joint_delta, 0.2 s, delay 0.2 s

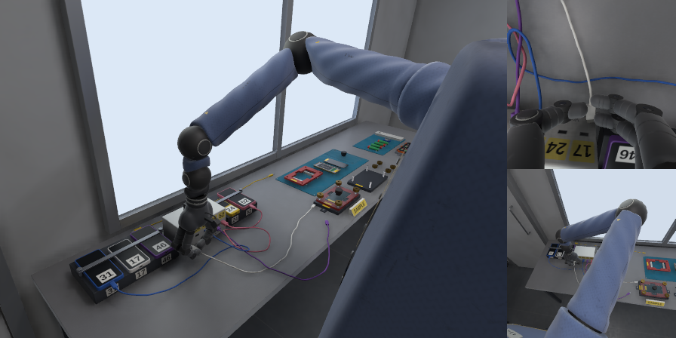R joints 98 22 -121 110 -60 -6 82, 678 -45 37, 6 1 -100, -6 100 1, 6, tips 0 -17 159, 15 8 161, -15 15 160. Torso joints 741. Base. Camera 39 439 707, 59 -68 -44, -74 -67 4

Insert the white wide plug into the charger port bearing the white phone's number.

R493546515522533482517494t500505498i500496498m500497499 B500500500
